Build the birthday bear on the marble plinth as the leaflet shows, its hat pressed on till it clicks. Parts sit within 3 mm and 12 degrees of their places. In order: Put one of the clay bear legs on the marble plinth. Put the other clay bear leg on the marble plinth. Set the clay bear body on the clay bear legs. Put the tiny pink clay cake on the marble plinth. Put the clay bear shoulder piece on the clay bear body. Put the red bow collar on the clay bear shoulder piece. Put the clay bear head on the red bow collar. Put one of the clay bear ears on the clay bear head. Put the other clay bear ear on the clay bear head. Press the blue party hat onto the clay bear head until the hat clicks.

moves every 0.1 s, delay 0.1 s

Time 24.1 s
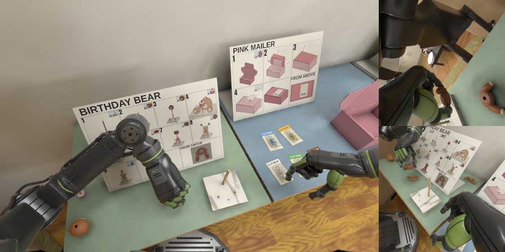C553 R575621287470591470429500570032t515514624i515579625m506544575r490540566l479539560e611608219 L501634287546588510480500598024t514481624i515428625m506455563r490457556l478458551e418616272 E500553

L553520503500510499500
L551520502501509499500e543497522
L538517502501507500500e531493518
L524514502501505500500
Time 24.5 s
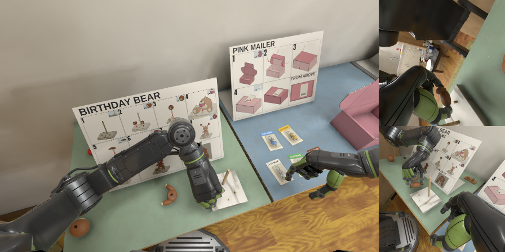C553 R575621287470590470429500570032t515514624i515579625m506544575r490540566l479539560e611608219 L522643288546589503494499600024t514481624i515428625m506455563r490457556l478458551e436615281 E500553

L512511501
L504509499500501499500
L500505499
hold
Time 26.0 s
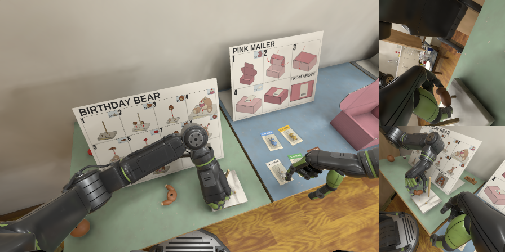C553 R575621287470590470429500570032t515514624i515579625m506544575r490540566l479539560e611608219 L525647288546589504493499600025t515481624i515428625m506455563r490457556l478458551e439616280 E500553

L499503500t500493499i501506499m500500502r500501501
L499504499500499500500r500501501
L499504499
L499504499
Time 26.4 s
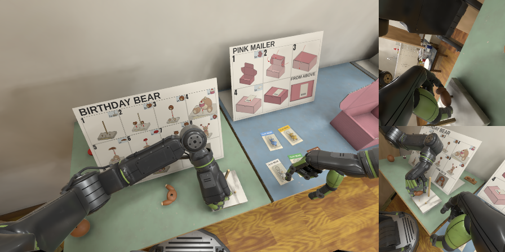C553 R575621287470590470429500570032t515514624i515579625m506544575r490540566l479539560e611608219 L525649289546589505492498600025t515481624i515428625m506455565r490458557l479458552e438616280 E500553

L499504499
L499504499
L500504499
L500503499
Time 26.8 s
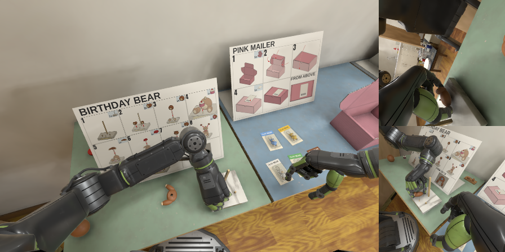C553 R575621287470590470429500570032t515514624i515579625m506544575r490540566l479539560e611608219 L525651289546589505492498600025t515481624i515428625m506455565r490458557l479458552e438617279 E500553

hold
Lt500492499i501508499
Lt500490498i501509498m500500499
Lt499489498i501511498r499499499
Lt500494499i501505499r500500499
Lt501500500i500499500m500500501r500501500
Lt500502500i500497500m500500501r500500501
Lt500504500i500495500
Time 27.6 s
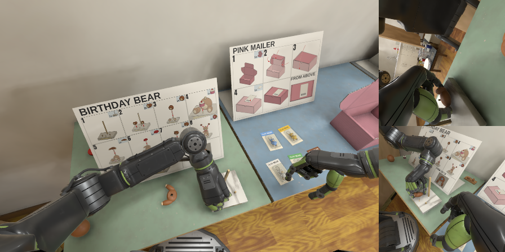C553 R575621287470590470429500570032t515514624i515579625m506544575r490540566l479539560e611608219 L525652289546589505492499600026t515482624i515427625m506455565r490458557l479458552e438617279 E500553

Lt500507500i500492500m500500502r500500502l500501501
Lt500507500i500491500m500501505r500502504l500502503
Li500491500m500500506r500500504l500501502
Lt501502500i500497500m500500506r500500504l501502503
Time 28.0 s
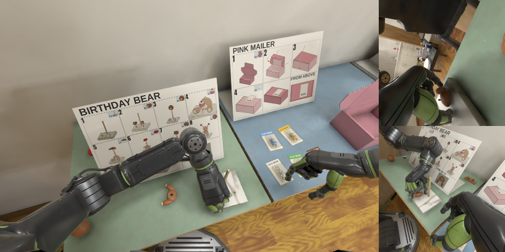C553 R575621287470590470429500570032t515514624i515579625m506544575r490540566l479539560e611608219 L525652289546589505492499600035t515488624i515419625m506456568r490459560l478460554e438617279 E500553

L497495500i500501500m500500504r500500503l501501505
L493487499
L489480499t500499500m500500501r500500502
L487477498t500498500m500500501r500500502
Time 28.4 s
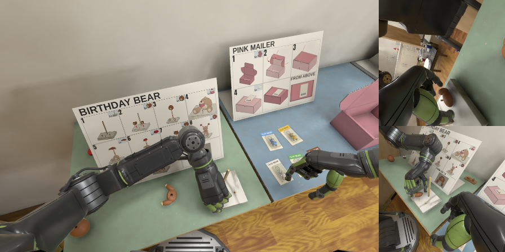C553 R575621287470590470429500570032t515514624i515579625m506544575r490540566l479539560e611608219 L523648288546589505492498600037t515489624i515418625m506456573r490459564l479461559e437616279 E500553

L489480498r500501501
Lr500501501
L498497499
hold
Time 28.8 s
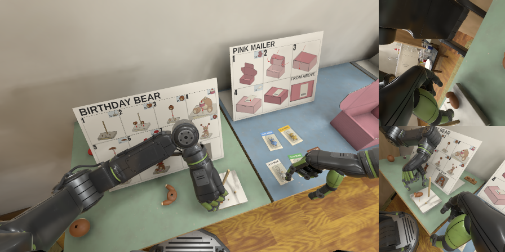C553 R575621287470591470429500570032t515514624i515579625m506544575r490540566l479539560e611608219 L520642288546589505492498600035t515488624i515419625m506456574r490460566l479461559e434615281 E500553

hold
Le497495506
Le491485516
L500499499e488478522
Le488474524
